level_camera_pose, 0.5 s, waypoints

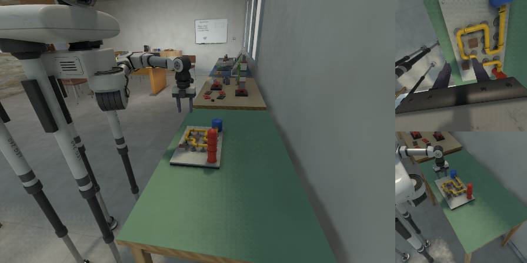R -75 341 870, 0 100 0, 99 0 -17, 50. Base. Camera 538, -2 47 88, 100 3 0
R481585467500600500599500483050 B500500500

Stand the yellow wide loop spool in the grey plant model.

done
